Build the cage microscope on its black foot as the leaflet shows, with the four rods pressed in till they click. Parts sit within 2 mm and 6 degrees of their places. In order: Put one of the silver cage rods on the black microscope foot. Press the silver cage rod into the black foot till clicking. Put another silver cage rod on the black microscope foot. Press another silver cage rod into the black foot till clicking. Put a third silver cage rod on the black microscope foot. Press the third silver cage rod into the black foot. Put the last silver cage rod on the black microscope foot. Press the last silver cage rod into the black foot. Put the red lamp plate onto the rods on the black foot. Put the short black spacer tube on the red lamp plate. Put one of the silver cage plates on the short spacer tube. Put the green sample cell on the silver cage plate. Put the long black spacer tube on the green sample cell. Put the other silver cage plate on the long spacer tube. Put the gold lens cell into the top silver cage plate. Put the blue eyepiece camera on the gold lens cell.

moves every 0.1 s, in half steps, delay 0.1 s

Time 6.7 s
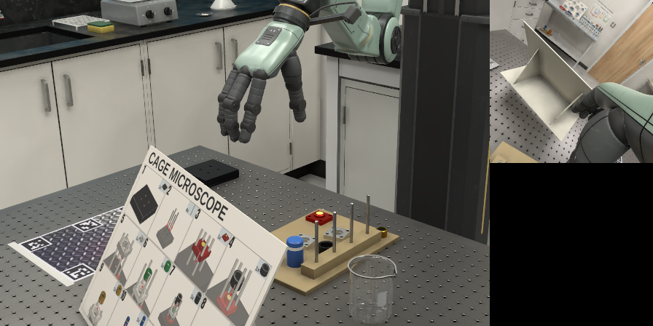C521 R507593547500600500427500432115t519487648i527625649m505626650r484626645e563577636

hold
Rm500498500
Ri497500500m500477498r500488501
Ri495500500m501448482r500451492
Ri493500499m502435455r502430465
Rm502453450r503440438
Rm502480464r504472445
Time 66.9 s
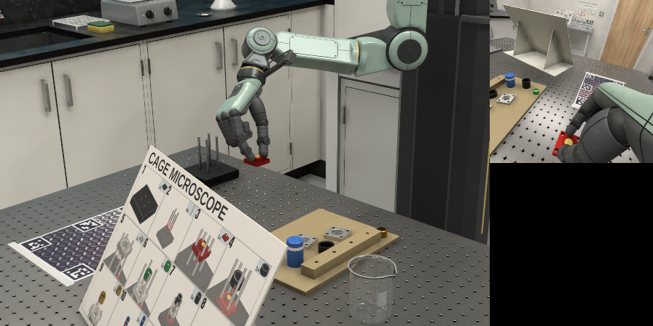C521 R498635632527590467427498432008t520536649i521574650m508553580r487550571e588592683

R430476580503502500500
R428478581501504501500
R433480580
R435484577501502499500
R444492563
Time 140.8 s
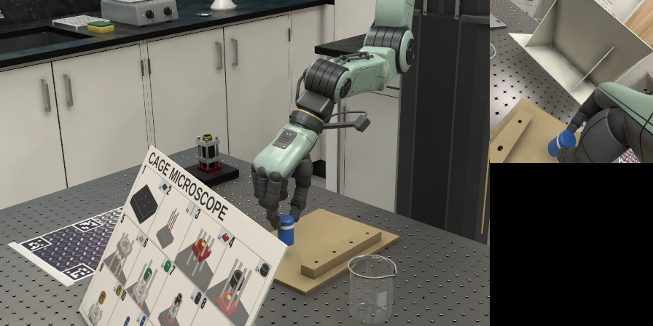C521 R512641560497600498424496435013t519533649i520577650m509553580r487549571e576589659

R464476594m500501497r500501497
R464476594
R463478594
R462478596m500501499r499502499
R462478596
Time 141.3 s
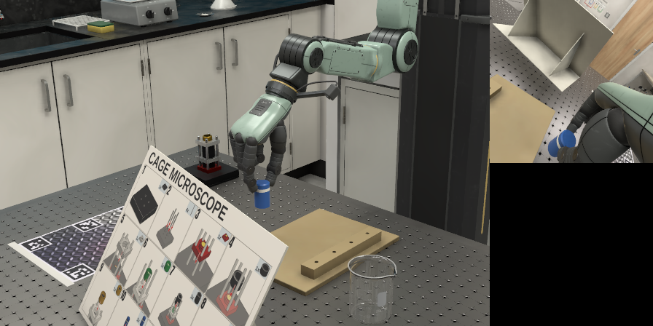C521 R500633589497600497425496434013t519533649i520577650m509554576r487550568e582592675

R463480594
R463482594
R462482596
R462480596
R462482596
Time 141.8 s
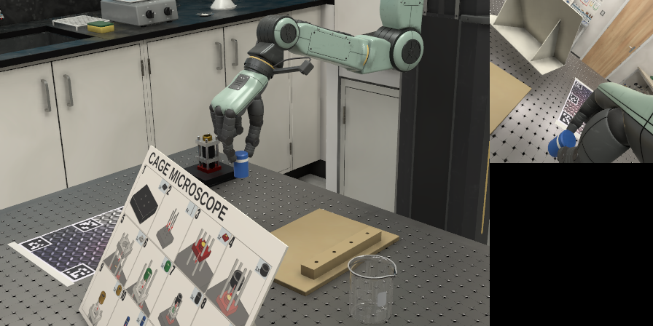C521 R491628613497600497425496434013t519533649i520577650m509554576r486552567e584592680

R462484596
R463482594
R463484594
R462486596
R463490594
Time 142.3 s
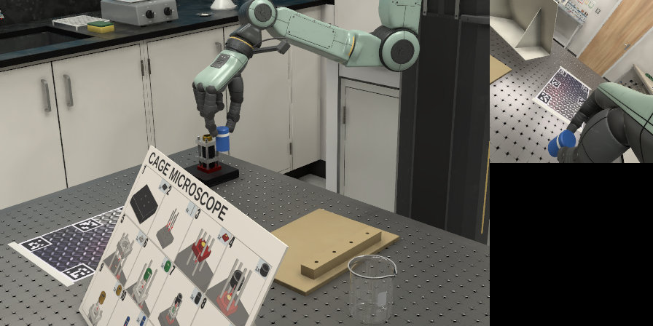C521 R481623639497600497425496434013t519533649i520577650m509554576r486552567e582592681

R465492590
R471496573
R480502548
R490506527
hold
